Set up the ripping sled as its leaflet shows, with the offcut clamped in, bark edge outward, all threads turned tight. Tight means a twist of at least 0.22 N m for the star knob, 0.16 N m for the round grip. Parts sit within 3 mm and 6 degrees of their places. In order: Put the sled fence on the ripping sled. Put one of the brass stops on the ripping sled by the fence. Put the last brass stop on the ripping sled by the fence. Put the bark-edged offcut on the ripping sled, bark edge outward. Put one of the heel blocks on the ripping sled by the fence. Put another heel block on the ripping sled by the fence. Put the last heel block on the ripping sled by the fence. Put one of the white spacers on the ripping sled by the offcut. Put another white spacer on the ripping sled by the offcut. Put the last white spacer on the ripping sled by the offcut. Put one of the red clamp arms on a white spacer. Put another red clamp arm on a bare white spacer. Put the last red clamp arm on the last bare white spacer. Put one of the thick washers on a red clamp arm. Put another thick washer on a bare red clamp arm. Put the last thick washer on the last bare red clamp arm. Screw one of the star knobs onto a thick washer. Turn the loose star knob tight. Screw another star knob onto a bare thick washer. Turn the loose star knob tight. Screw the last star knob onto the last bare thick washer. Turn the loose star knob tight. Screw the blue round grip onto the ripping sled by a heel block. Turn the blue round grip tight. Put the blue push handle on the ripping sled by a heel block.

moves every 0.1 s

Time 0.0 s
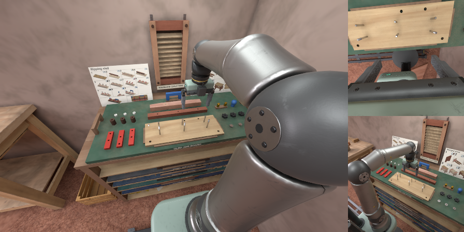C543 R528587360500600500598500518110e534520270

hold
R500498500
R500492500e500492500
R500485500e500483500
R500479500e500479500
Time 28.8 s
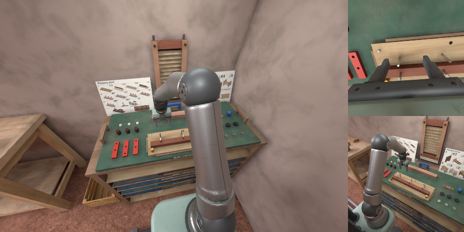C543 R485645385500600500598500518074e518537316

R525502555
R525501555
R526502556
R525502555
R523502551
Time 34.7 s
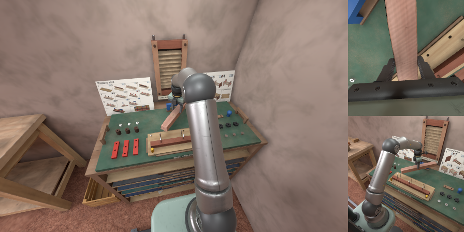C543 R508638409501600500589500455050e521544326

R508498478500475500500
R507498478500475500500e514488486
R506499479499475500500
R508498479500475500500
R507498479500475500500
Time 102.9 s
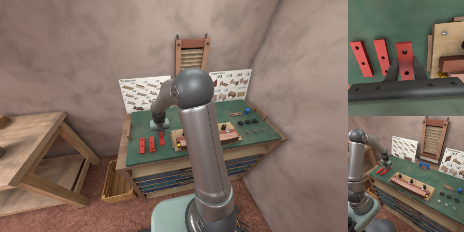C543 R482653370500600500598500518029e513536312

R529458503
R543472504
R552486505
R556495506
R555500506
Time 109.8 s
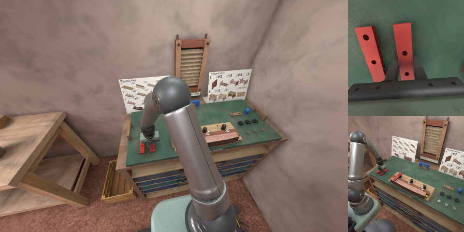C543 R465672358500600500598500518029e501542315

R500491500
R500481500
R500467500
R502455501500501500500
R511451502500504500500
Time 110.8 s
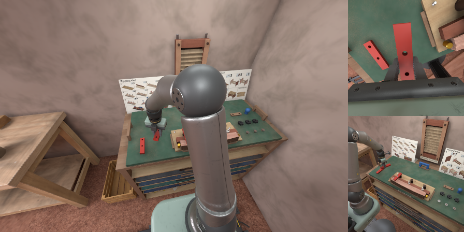C543 R479643361500600500597500474029e514529299

R536498509500536500500
R538500509500536499500
R538500509500536499500
R538500510500536500500
R537500509500536500500
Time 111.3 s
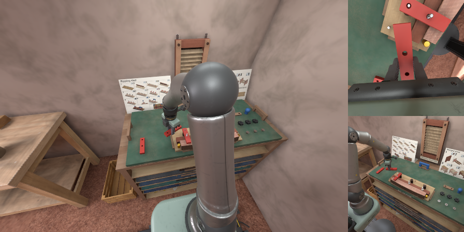C543 R500643366500600500557500418029e518528298

R538500509501536499500
R538500509501537499500
R538500509500537500500
R537500509500536500500
R537500509500536500500
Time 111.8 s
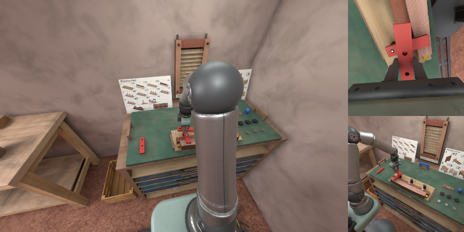C543 R520643371500600500491500400029e521528300

R538500509500536500500
R538500509500536500500
R537500509500536499500
R537500509500536499500
R538500509500536500500
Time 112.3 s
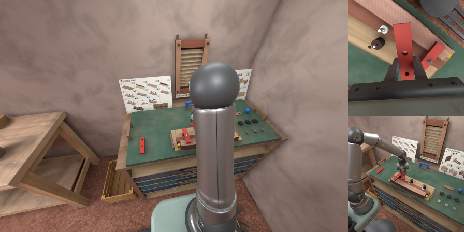C543 R541643376500600500429500430029e522531306

R538500509501536500500
R534501508501533500500
R529502507500529500500
R520507505500519499500
R510511502500509499500
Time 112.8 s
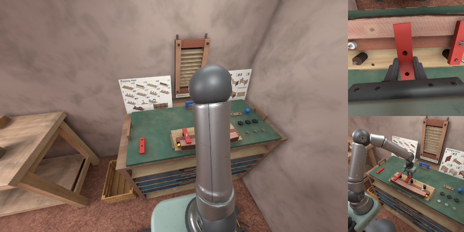C543 R558644380500600500402500479029e523535314

R504507501500503500500
hold
R500500500500500500500
hold
hold
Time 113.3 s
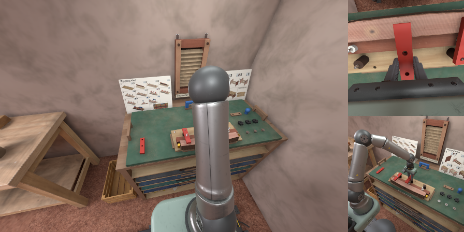C543 R559646380500600500402500482029e523536315

R500504500
R499509500
R499510500
R500508499
R500510499
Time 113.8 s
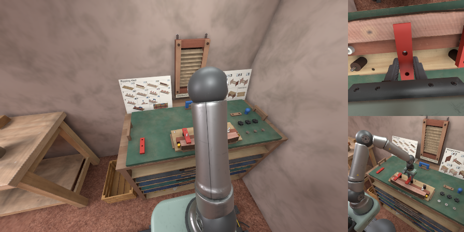C543 R559650380500600500402500482029e523537317

R500512500
R500513500
R500513500
R500512500
R500509500
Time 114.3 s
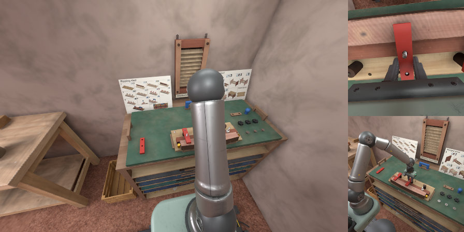C543 R559657380500600500402500482029e523540321

R500504500
hold
hold
R500501500500500500517
hold
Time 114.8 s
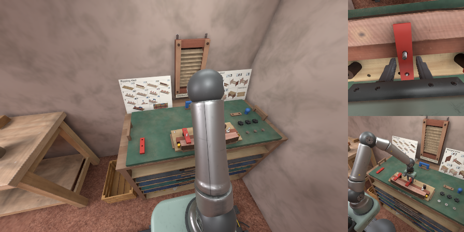C543 R559658380500600500402500482046e523540322

hold
hold
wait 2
R500495500
R500487500e503494492
R496477500500498500500
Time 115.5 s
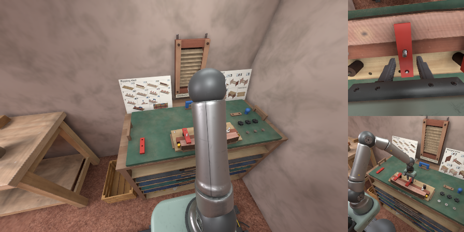C543 R559654380500600500402500482046e524539320

R489469498500494500500
R480472496500486500500
R473484495500476500500
R467494494500470500500
R462499493499468500500
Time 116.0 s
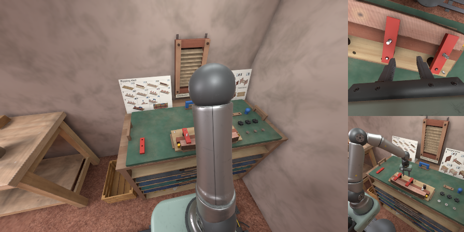C543 R545644378500600500416500445046e522532309

R460500493499468500500
R460501493500468500500
R461501492500468500500
R461500493500467501500
R461501493500467501500
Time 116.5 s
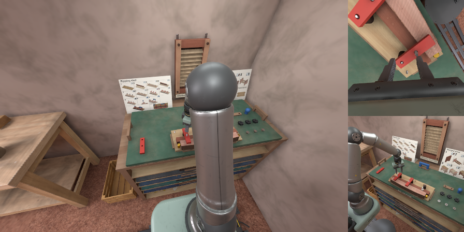C543 R523644374500600500465500406046e520530303

R461501493500468500500
R460500493500468500500
R460500493500468500500
R461501493500468500500
R461501493500468500500
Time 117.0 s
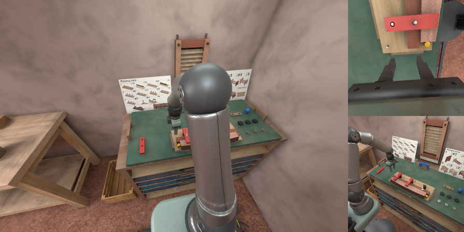C543 R501645370501600500526500403046e516529301

R460501493500468501500
R460501492499468501500
R461501492499468500500
R461501493500468500500
R461501493500468500500
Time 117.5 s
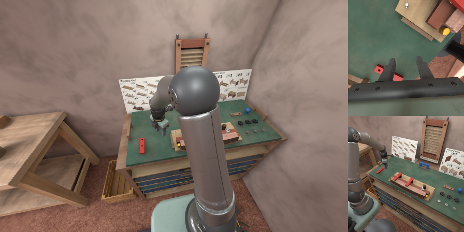C543 R479645366500600500578500437046e512531302

R461500493500468500500
R460500493500468500500
R461501493500468501500
R462503493500468501500
R465506494500468500500
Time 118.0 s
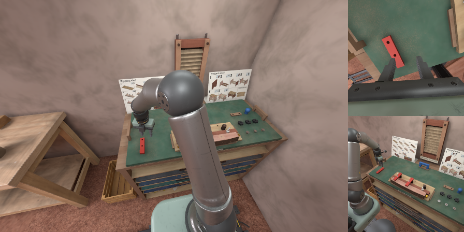C543 R458646362500600500600500494046e506534305

R470512495500473500500
R476523495500481500500
R484527497500489500500
R491524499
R497516499
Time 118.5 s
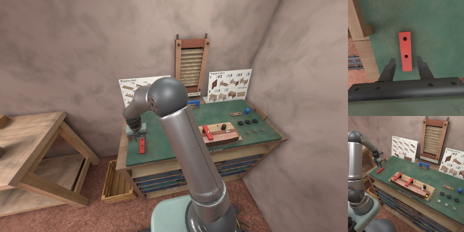C543 R448658360500600500598500520046e498541311

R500507499
hold
hold
hold
R499507504
R499515508
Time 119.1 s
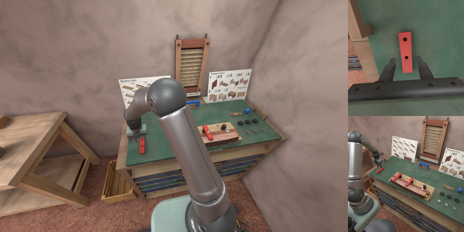C543 R448660361500600500598500519046e497542313

R499522509500501500500
R499523507500502500500
R499521504
R500518502
R500511500
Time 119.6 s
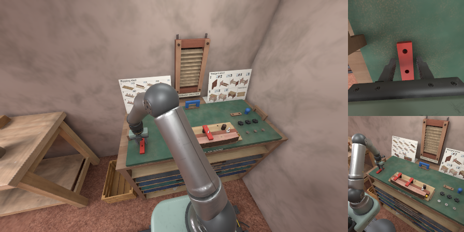C543 R448671364500600500598500518046e493549319

R500503500
hold
hold
R500500500500500500460
R500500500500500500460
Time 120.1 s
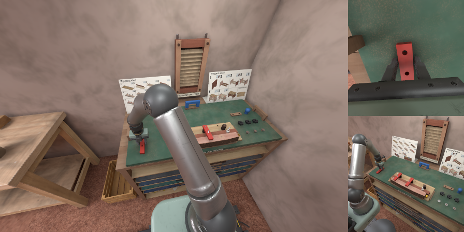C543 R448672364500600500598500518029e493549319

R500500500500500500463
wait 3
R500498500
R500491500
R500480500
R501464500
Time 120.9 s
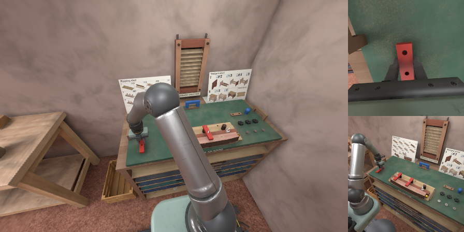C543 R448668364500600500598500518029e494547317

R504452500
R516448502
R531452505
R547468508
R557485510
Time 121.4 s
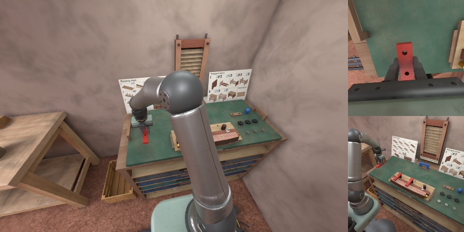C543 R461644366500600500598500518029e508534307

R562496510
R563499510500500500500
R563500510
R563500510
R563500511
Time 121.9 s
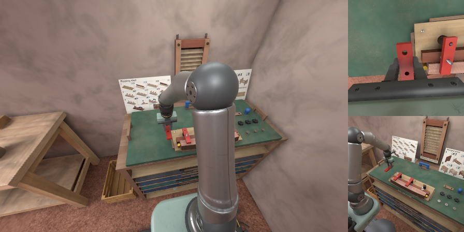C543 R495643371500600500598500518029e522529304

R563500511
R563500510
R563500510
R563500510
R563500510
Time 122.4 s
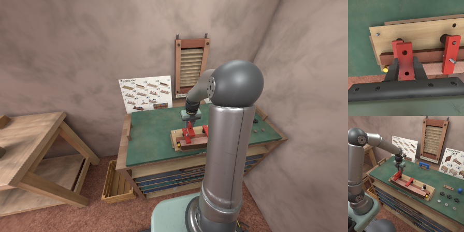C543 R530643377500600500598500518029e533529305

R563500510
R563500511
R563500510
R563500510
R563500510
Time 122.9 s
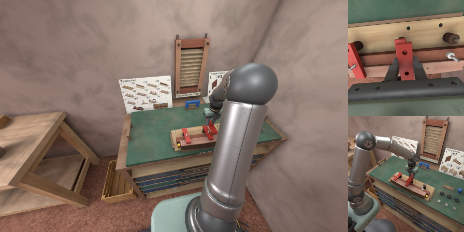C543 R566643383500600500598500518029e545533311

R562500510
R558500510
R551501508
R535507506
R518512503
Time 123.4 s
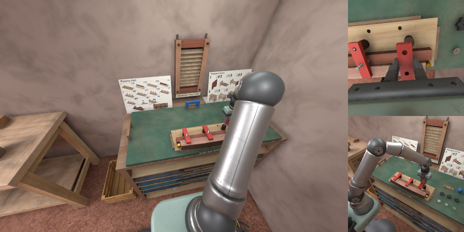C543 R594644387499600500598501518029e558540318

R506509501
hold
hold
hold
R500504501
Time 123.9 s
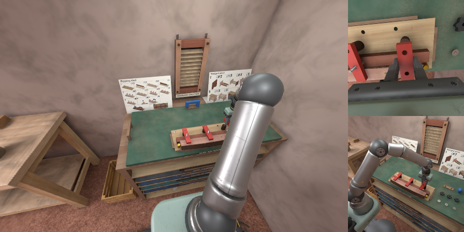C543 R596646387500600500598500518029e559541319

R500509501
R500510501
R500508500
R500510500
R500512500
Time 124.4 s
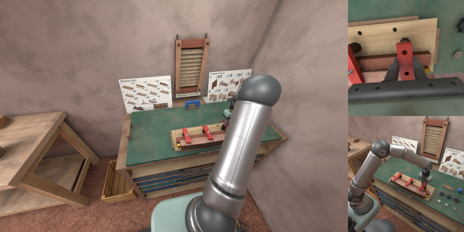C543 R596651388500600500598500518029e560543321

R500513500
R500513500
R500512500
R500509500
hold
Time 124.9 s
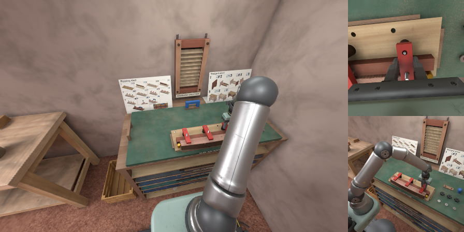C543 R596658388500600500598500518029e561546323

R500501500
hold
hold
R500501500500500500512
hold
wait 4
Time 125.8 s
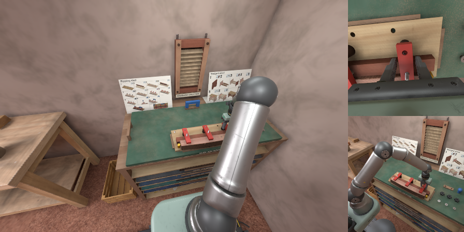C543 R596658388500600500598500518041e561546323

R500496500
R500489500
R500481500
R500475500
R500474500
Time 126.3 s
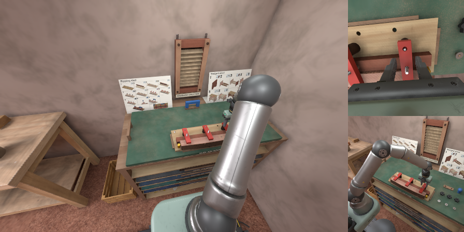C543 R596650388500600500598500518041e560543320

R500478500
R500486500
hold
hold
hold
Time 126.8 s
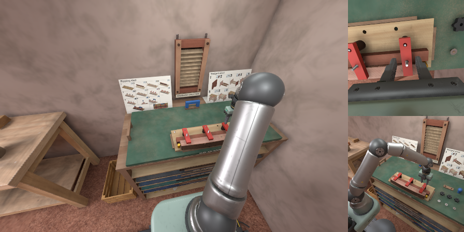C543 R596644387500600500598500518041e558541318

B500497500
B500488500
B500475500
B500462500
B499451500
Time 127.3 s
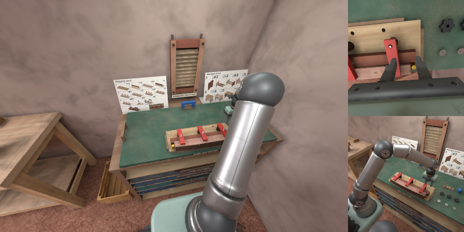C543 R596644387500600500598500518041e556541318

B499444500
B500440500
R500500501 B500438500
B500440500
B500445500
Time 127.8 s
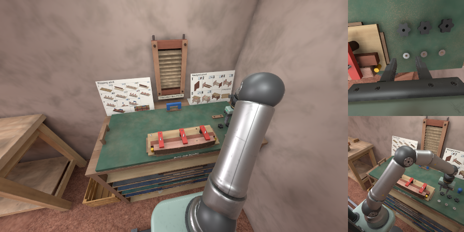C543 R596644388500600500598500518041e555541317

B500453500
B500462500
B500474500
B500487500
hold
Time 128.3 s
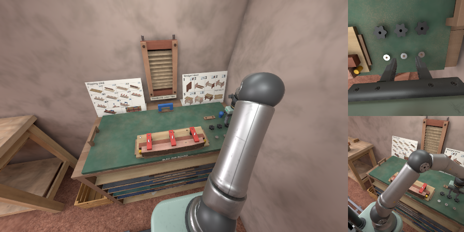C543 R596644388500600500598500518041e558541318

hold
hold
hold
hold
R495505497
R489510493
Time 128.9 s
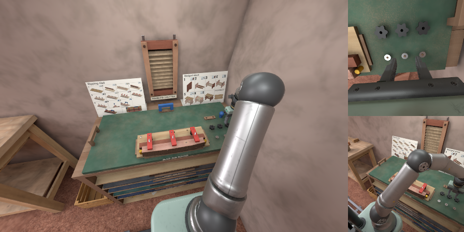C543 R595645387500600500598500518041e558541318

R482517488
R478522485
R475524483
R476523483
R481519487
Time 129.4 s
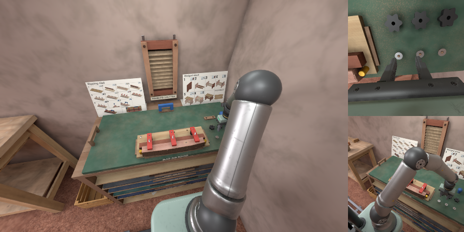C543 R583656379500600500598500518041e554538317

R487513491
R493506496
hold
R500500500
hold
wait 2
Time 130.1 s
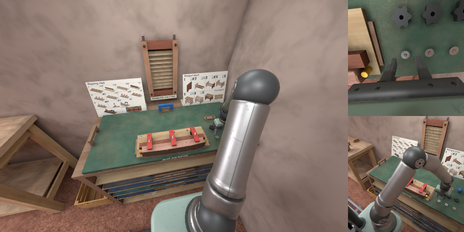C543 R580660377500600500598500518041e553538317

R500511499
R499521499
R499525499
R499522499
R500514499
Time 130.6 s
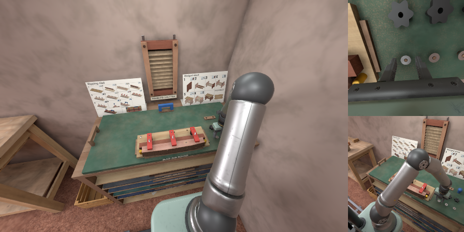C543 R580669376500600500598500518041e555542322

hold
hold
hold
R500500500500500500460
hold
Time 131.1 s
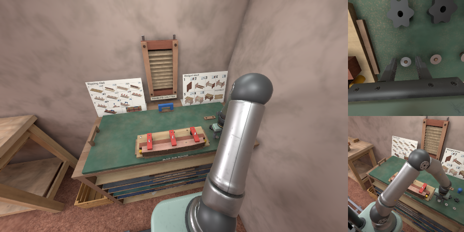C543 R580671376500600500598500518039e555543322

hold
hold
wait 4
R500498500
R500491500
R500481500
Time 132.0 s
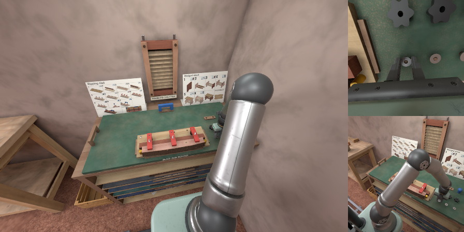C543 R580669376500600500598500518023e555542321

R498466500
R495455499
R482452497
R468457495
R453472492
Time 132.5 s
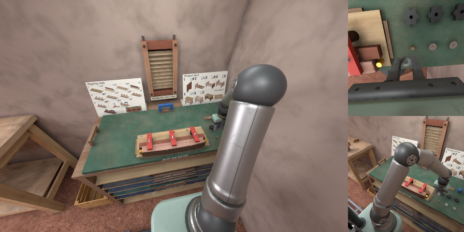C543 R572647375500600501598500518023e547532308

R444487490
R440496490
R439499490
R440500490
R439501490
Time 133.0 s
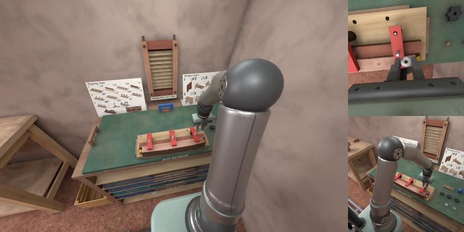C543 R539643369500600500598500518023e535527299

R440500490
R440500490
R440500490
R439500490
R440500490
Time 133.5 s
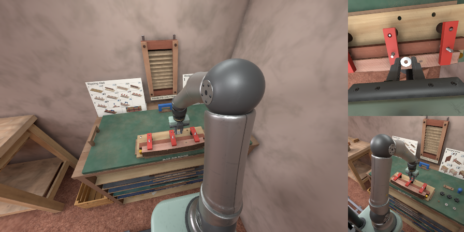C543 R506643364500600500598500518023e526526297

R440500490
R440500490
R440500490
R444501491
R451502492
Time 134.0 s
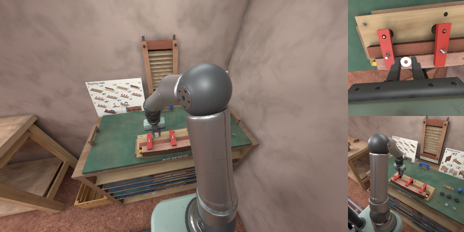C543 R473643358500600500598500518023e515529300

R467507494
R484512497
R495509500
R499503500
hold
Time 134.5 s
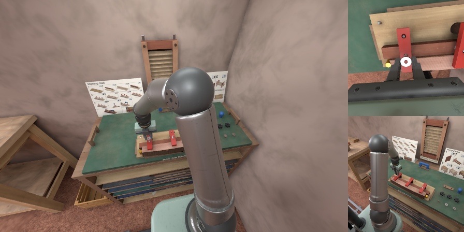C543 R463647357500600500598500518023e510532303

R500500500500499500500
hold
hold
R501504500
R501508499
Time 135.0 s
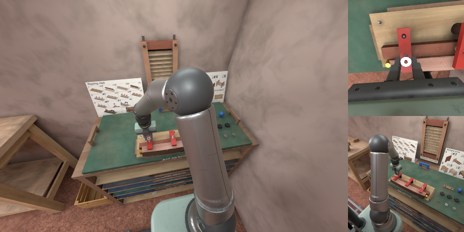C543 R464648357500600500598500519023e510532303

R500509499
R500508500
R500508501
R500508500
R500508500
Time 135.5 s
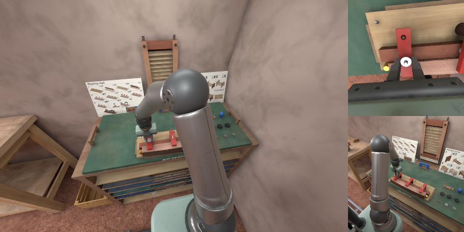C543 R464653356500600500598500519023e508533306

R500508500
hold
hold
R500501500500500500516
hold
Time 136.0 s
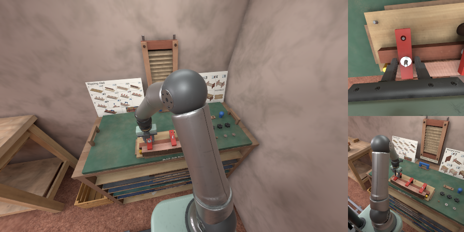C543 R464654357500600500598500519039e508534306

hold
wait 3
R500499500
R500492500
R504484500
R516477503
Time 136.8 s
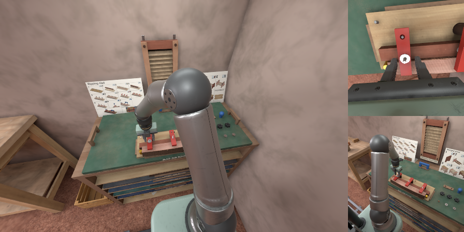C543 R465650357500600500598500519039e509533305

R531475506
R545484508
R555496509
R558501510
R559501510
